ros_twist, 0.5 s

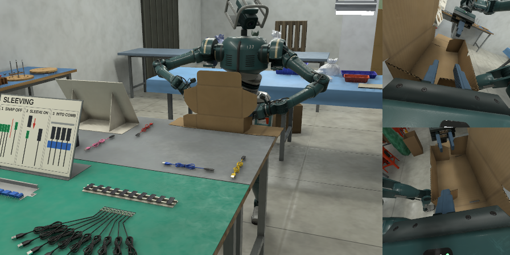R 402 -120 899, 3 82 -57, 100 -3 1, 0. L 437 103 878, 0 -97 -26, -99 -3 11, 37. Base. Camera 2350 580 1436, -88 -36 -31, -37 93 -2

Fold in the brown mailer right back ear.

right_twist: {linear: {x: 0.125, y: -0.177, z: 0.004}, angular: {x: 0.23, y: -0.03, z: -0.12}}
right_gripper: {position: 0.000}
left_twist: {linear: {x: 0.000, y: 0.000, z: 0.000}, angular: {x: 0.00, y: 0.00, z: 0.00}}
left_gripper: {position: 0.038}
cmd_vel: {linear: {x: 0.000, y: 0.000}, angular: {z: 0.000}}
